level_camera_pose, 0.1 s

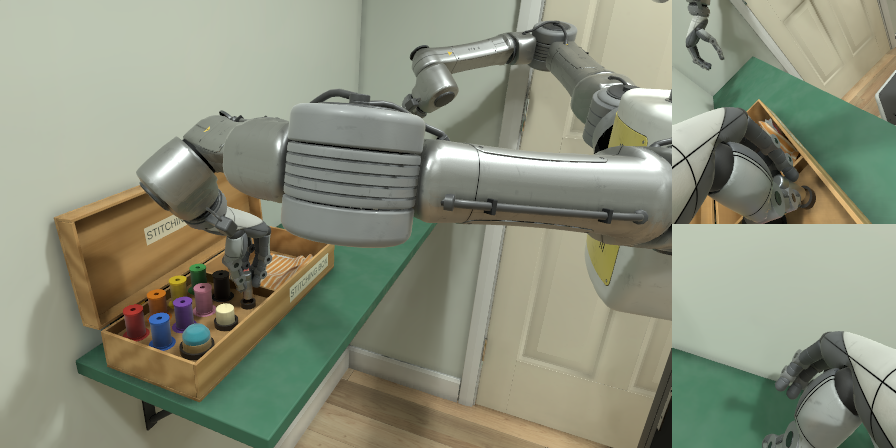R 103 331 1212, -20 98 -2, -76 -14 64, 47, tips 13 19 134, 25 82 136, 7 82 136, -12 83 132. L -134 401 704, -4 100 6, -57 3 -82, 8, tips 17 -39 134, 25 -62 135, 7 -64 136, -11 -58 132. Base. Camera 498, 1 39 92, 100 -3 0
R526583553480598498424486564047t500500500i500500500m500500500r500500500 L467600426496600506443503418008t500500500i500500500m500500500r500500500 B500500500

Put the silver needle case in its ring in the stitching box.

L467600426496600506443503418000t499493498i499503499m500504498
